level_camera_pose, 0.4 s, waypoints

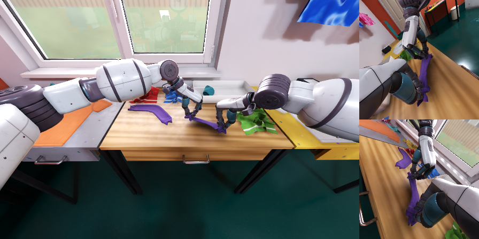R 203 405 418, 0 100 1, -55 -1 84, 0, tips 21 40 153, 30 59 154, 7 58 153. L 62 405 494, 1 100 1, -100 1 -1, 0, tips 21 -46 154, 31 -63 155, 6 -62 154. Base. Head 0 42. Camera 1221, 0 67 74, 100 0 0
R551601355500600501445499584000t500500500i500500500m500500500 L516601373501600501400501499000t500500500i500500500m500500500 B500500500 E500500

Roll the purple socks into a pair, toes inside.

R536592359500600501445500584000t502517495i499489496m500497498 L501592378501600501400501499000t502480493i498514494m500504498
